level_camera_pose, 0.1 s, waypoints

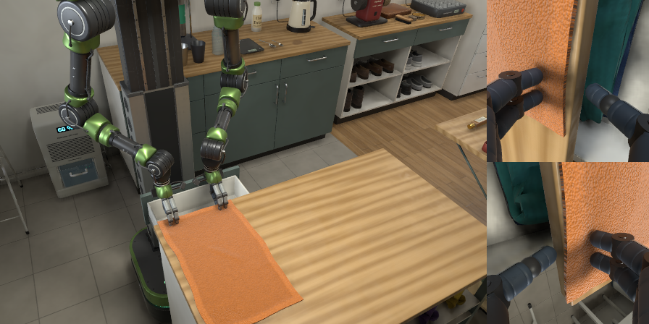R -243 1100 1034, 24 85 -47, 38 -53 -75, 31, tips 0 -19 143, 12 29 146, -12 28 146. L -67 1100 1122, 24 85 -48, -38 53 75, 40, tips 0 26 146, 12 -31 147, -12 -31 147. Base. Camera 1901, 1 62 78, 100 -2 0
R439775509524585453538447425031t500500500i500500500m500500500 L483775530524585452462553575040t500500500i500500500m500500500 B500500500

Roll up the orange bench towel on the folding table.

Rt500497502i500496500m500496500 L483775531524584452462553575026t500493498i500506500m500506499
